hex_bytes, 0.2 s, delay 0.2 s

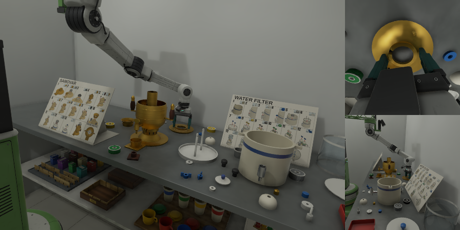R 95 445 1285, 0 100 0, 98 0 -21, 84. Base. Camera 469, 2 28 96, 100 -9 0

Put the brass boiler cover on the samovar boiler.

8028018058008008004FC800800800
